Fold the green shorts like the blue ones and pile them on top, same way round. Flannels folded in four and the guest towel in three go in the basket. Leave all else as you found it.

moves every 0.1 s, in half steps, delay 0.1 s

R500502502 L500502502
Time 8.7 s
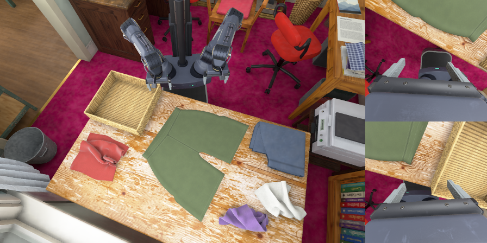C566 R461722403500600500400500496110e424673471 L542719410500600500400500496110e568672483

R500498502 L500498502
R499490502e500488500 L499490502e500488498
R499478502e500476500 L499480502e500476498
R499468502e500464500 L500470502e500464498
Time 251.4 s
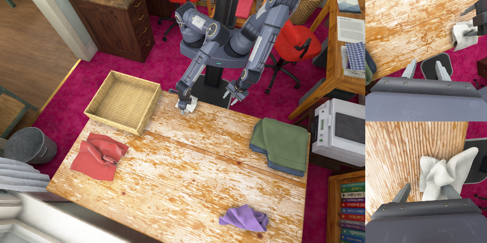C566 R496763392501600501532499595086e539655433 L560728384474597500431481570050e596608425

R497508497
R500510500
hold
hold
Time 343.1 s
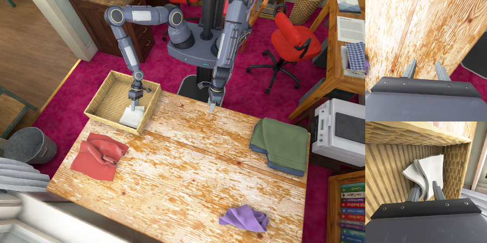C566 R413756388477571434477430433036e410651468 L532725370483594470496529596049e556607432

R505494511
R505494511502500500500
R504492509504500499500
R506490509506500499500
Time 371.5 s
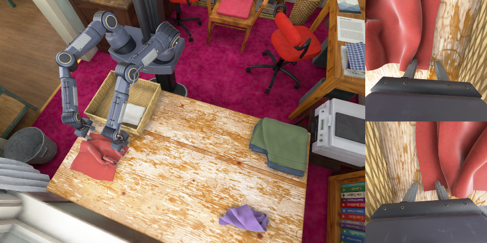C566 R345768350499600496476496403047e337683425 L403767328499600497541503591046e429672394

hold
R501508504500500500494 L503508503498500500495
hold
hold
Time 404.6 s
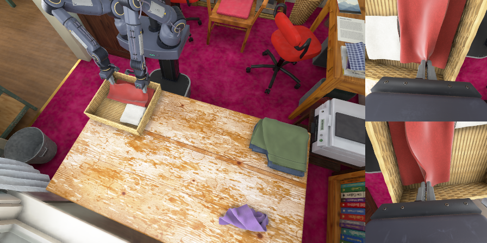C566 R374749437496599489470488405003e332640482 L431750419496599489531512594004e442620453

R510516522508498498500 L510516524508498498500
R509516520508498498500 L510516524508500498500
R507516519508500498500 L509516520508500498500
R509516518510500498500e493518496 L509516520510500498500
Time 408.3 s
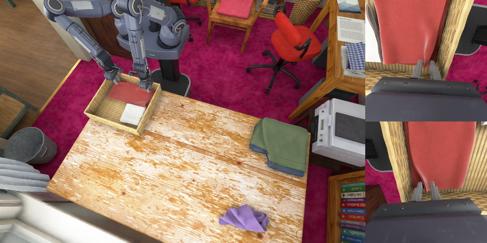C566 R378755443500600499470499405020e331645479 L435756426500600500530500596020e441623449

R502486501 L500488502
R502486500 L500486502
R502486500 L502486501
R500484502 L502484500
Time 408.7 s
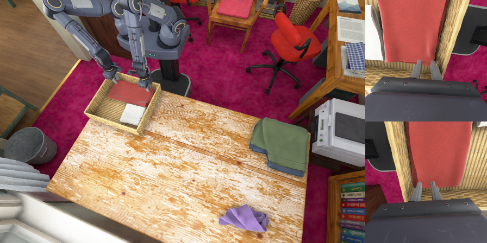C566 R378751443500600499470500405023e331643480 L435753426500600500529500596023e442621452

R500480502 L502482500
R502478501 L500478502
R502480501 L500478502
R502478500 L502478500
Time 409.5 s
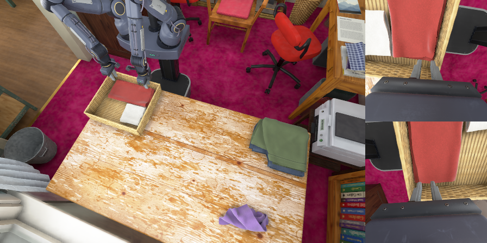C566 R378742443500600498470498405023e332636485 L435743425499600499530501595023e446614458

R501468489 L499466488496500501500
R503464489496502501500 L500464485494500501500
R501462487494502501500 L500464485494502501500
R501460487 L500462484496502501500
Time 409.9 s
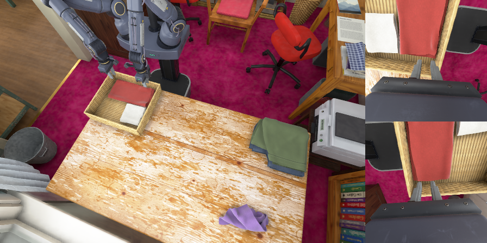C566 R378734440499600495469495405023e333632488 L435735422498600495530505595023e449610463

R500458485496500501500 L501458481496502501500
R501460487496502501500 L501462481496500501500e514484523
R502476491496502501500 L501476489e506490517
R501492498 L500492498498500500500
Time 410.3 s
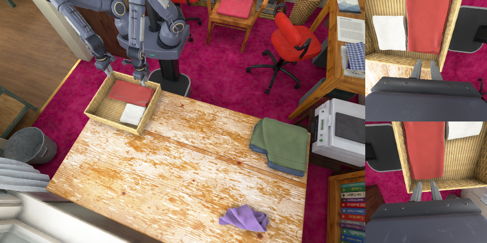C566 R378725437498600492469492405023e334627492 L435726418497600492531508595023e453606467

hold
L502502501
hold
R502502501
hold
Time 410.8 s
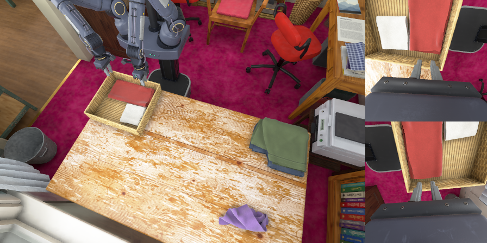C566 R378724437498600491468491406023e334627493 L435725418497600492531509595023e453606468

R502504501
hold
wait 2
B500501500
B501505500
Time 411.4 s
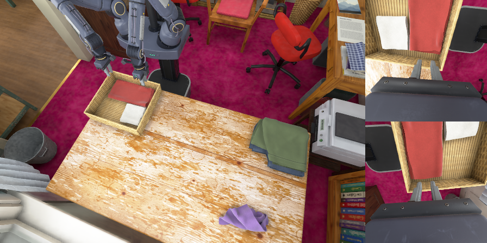C566 R378724437498600491468491406023e334627492 L435725418497600492531509595023e453606468

B503511500
B506518500
B508524500
B509529500
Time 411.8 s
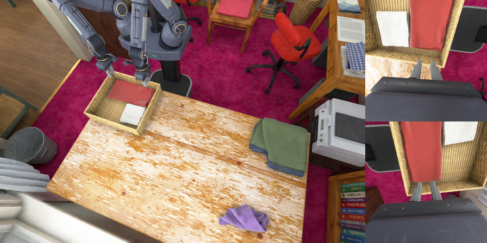C566 R384724432498600491468491406023e340627488 L440725413497600492531509595023e459606464

B510533500
B512539500
B513544500
B515550500
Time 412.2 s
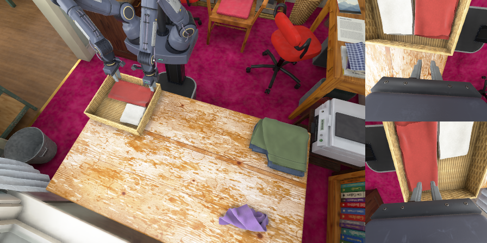C566 R395724424498600491468491406023e350627481 L452725405498600492531509595023e468606457

B516553500
B518557500
B519561500
B520564500
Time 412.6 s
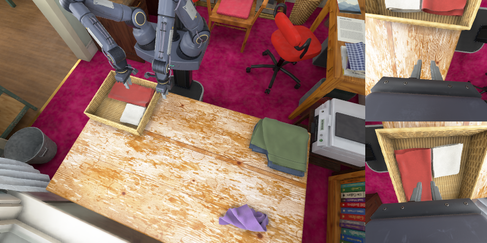C566 R415724410498600491468491406023e369627467 L471725391497600492531509595023e487606443

B520566500
B521568500
B521569500
B521570500
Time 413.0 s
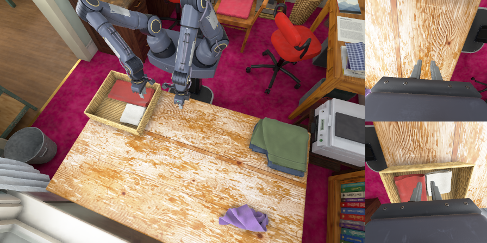C566 R439724392497600491468491406023e393627450 L496725373497600492531509595023e511606425

B522573500
B522573500
B522572500
B522570500
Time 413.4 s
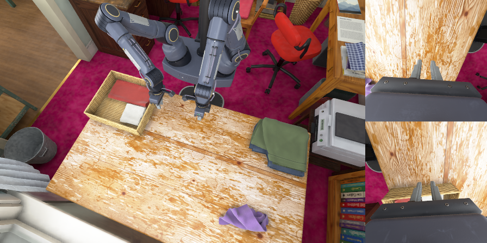C566 R465724373497600491468491406023e418627431 L521725354497600492531509595023e536606407

B521569500
B520567500
B520565500
B519561500
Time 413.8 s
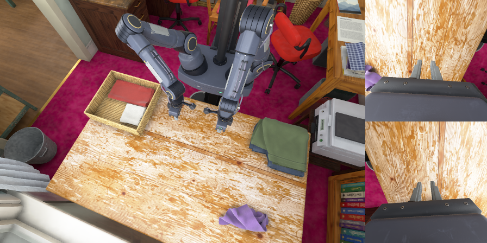C566 R490724355497600491468491406023e443627412 L546725336497600492531509595023e562606388

B518557500
B516554500
B515552500
B514546500
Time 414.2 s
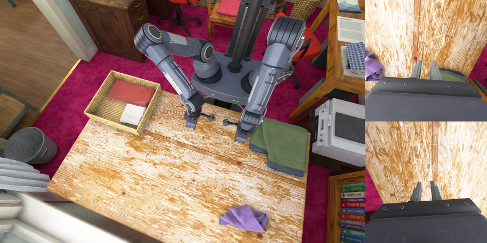C566 R510724340497600491468491406023e464627397 L567725321497600492531509595023e583606373

B514543500
B511536500
B509531500
B508526500
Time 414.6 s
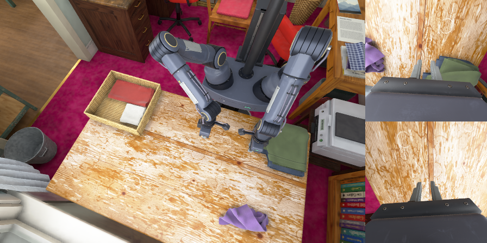C566 R525724329497600491468491406023e480627386 L581725310497600492531509595023e598606362

B506519500
B504514500
B503508500
hold
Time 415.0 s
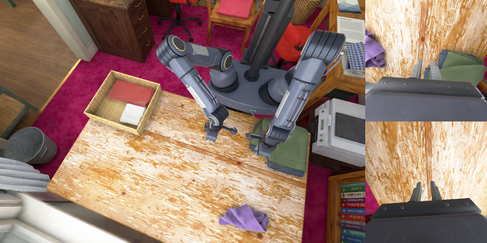C566 R531724324497600491468491406023e487627380 L588725305497600492531509595023e606606356

hold
hold
hold
hold
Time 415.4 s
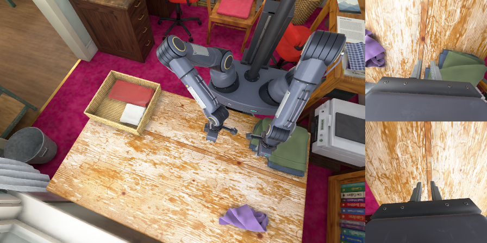C566 R531724324498600491468491406023e488627380 L588725305497600492531509595023e606606355

R508502482500512498500 L506502482500486502500
R511504462497522497504 L508502465499470504504
R515506453497528495500 L509502454500464506500
R513504455497528495506 L510502456500466506506
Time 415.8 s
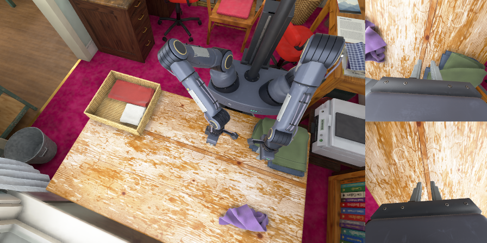C566 R532725319498600490459490410023e489628377 L589725300497600491518509598023e605607354

R515502455497528497500 L510500456500464506500
R513504453497528497500 L510502458500464506507
R513504453495528495500 L510502456498464507500
R513504455495528495504 L510502456498466507500
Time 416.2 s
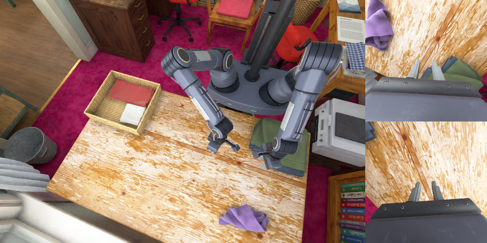C566 R535725309499599489440491420029e492631370 L591725291495599490491510599031e604609349

R513504455497528495500 L508500457500466506500e486516485
R515504453497528495500 L510502456500464506504
R513504453497528495500 L508502457500464506500
R513504455497526497505e515518471 L510500458500466506503
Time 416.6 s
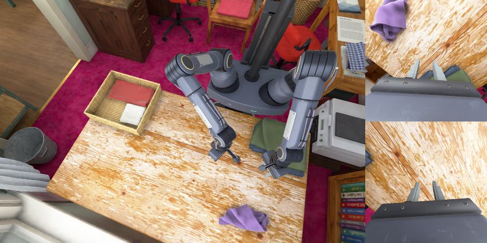C566 R538726298501599486424492435033e495634364 L592725281493599488465509593035e602613345

R513504455495526497500 L510500456500466506500
R513504453495528495500 L510502456499464504500
R513504453497528495500 L510502456499464504500
R513504455497528495504 L510500456498466507504
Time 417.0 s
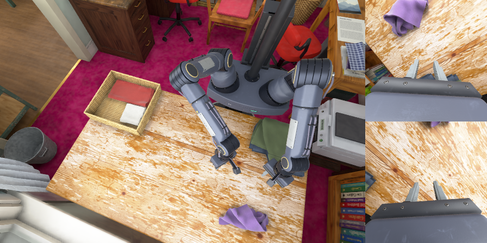C566 R541727288501599484413493452038e499637358 L594725271493599486442508581038e600617340

R513504455495528497500 L510500458498466507500
R513502453495528497500 L510502458500464506500
R512502456497528495500 L510502458500466506500
R513504455497528495504 L508502457500466506504e484528479
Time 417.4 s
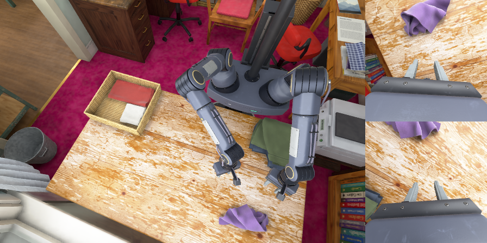C566 R543727278500598482404495471042e505640352 L596725262492598483423505563042e599621336

R513504453495526495500 L508500457500464506500
R512504458495524495500 L508500459499466504500
R508502475497516497500 L508502475499478502500
R502500493 L502502493
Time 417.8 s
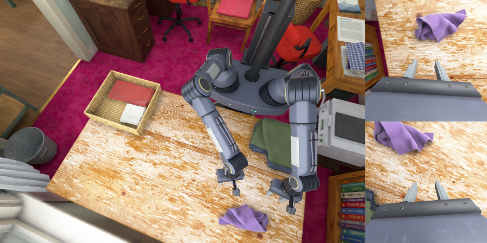C566 R546728269500598479401498489046e510644347 L598725253493598481409502542046e596627331

hold
hold
hold
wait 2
R500500500
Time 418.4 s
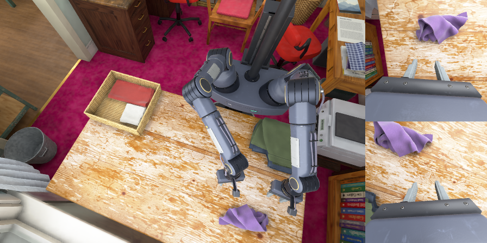C566 R546728268500598479400498490046e511644346 L598725252493598481409502541046e596628331

hold
hold
hold
L481516499501516498500
L462532497503530495500
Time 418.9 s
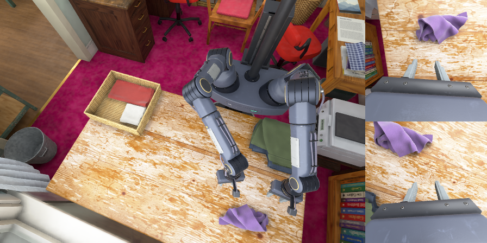C566 R546728268500598479400498490046e511645346 L598726252493598481409502542046e596629330

L456542497502536493500
L460540496502536493500
L462538495502536493500
L466538494504534493500
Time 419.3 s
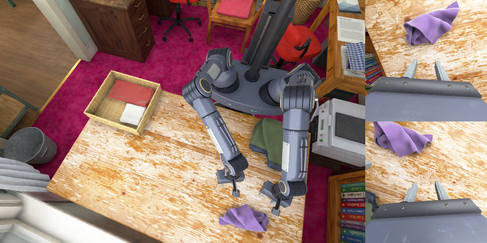C566 R546728268500598479400498490046e511645346 L589733251493599485422504562046e594634327

L466538494504536493500
L469540493502536493500
L474538494502536493500e489544482
L478538493503534495500
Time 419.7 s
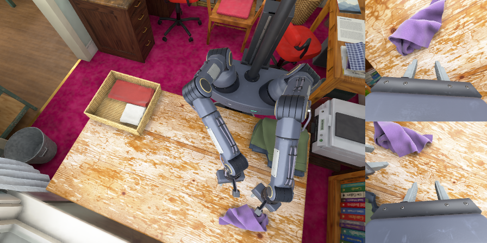C566 R546728268500598479400498490046e511645346 L582741249495599489441506581046e592642322

L480538493503526495500
L482538492503518495500
L484538494503514495500
L483538492501514498500
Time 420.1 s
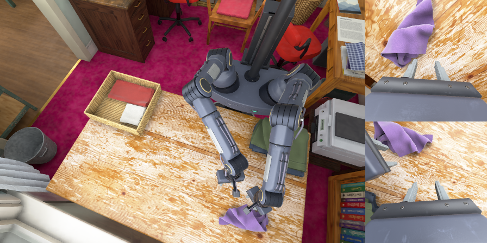C566 R546728268500598479400498490046e511645346 L577750247498600493460506592046e590654318

L485536491501512498500
L487538491501512498500
L492538492501512498500
L494536491501510498500
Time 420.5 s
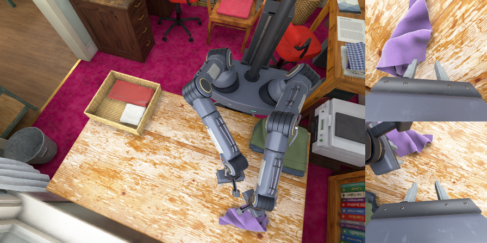C566 R546728268500598479400498490046e511645346 L574758245500600495469505595046e591664315

L497522495501506498500
hold
hold
hold
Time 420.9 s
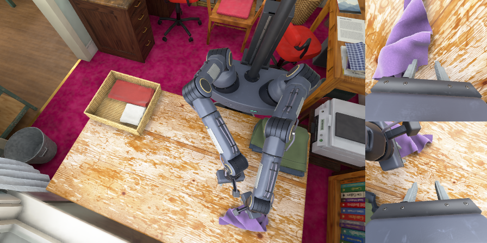C566 R546728268500598479400498490046e511645346 L573762244501600496473504596046e591668314

hold
hold
L500506506500500500497
L501510510
L499512511
